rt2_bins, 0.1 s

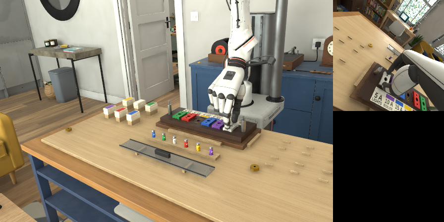R 498 187 919, 1 -1 -100, 100 1 1, 19, tips 20 39 176, 21 95 178, 9 64 89, -14 61 79, -31 59 73. Base. Camera 1372 619 1358, -71 -60 -37, -62 78 -7

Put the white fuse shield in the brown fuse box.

0 128 128 128 128 128 128 248 128 126 129 128 131 129 128 128 128 128 127 129 128 128 129 128 128 128
